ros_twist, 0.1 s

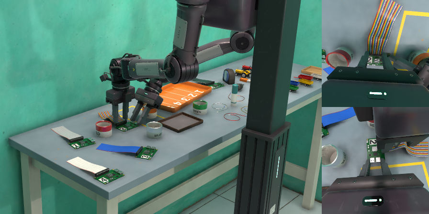R 404 48 18, 10 62 -78, 99 -16 0, 30. L 443 100 33, 0 -1 -100, -15 -99 1, 38. Base. Camera -743 1597 843, 52 -77 -37, -82 -57 4

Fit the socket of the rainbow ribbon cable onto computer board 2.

right_twist: {linear: {x: 0.000, y: 0.000, z: 0.000}, angular: {x: 0.00, y: 0.00, z: 0.00}}
right_gripper: {position: 0.000}
left_twist: {linear: {x: 0.000, y: 0.000, z: 0.000}, angular: {x: 0.00, y: 0.00, z: 0.00}}
left_gripper: {position: 0.062}
cmd_vel: {linear: {x: 0.000, y: 0.000}, angular: {z: 0.00}}
